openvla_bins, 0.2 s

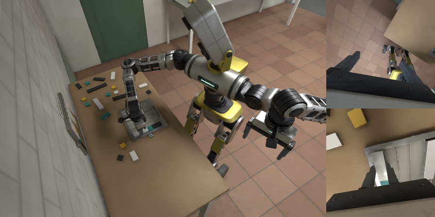R -134 129 1142, 6 66 75, -47 -65 60, 29. L 334 123 663, 5 65 75, -72 -50 48, 110. Base. Camera 975, -5 -66 -75

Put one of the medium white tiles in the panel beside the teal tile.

129 131 132 128 127 127 44 128 128 128 128 128 128 255 128 128 128
